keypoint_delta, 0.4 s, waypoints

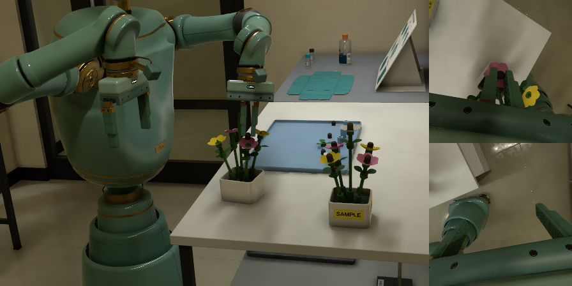R -203 374 1184, 0 100 0, -42 0 -91, 110. L 46 459 1390, -12 96 -24, -99 -11 5, 12. Base. Camera 1457, -3 33 94, 100 8 0

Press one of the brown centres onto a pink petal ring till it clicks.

R500500500 L500510502512501500488498502 B500500500
